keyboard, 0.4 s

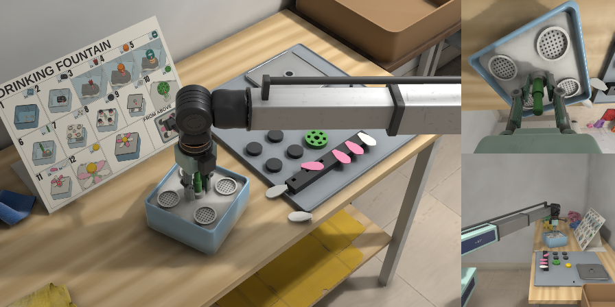R -67 1018 869, 0 100 1, 78 0 63, 29. Base. Camera 1109, 0 72 69, 100 0 0

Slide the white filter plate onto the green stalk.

> f2 z10
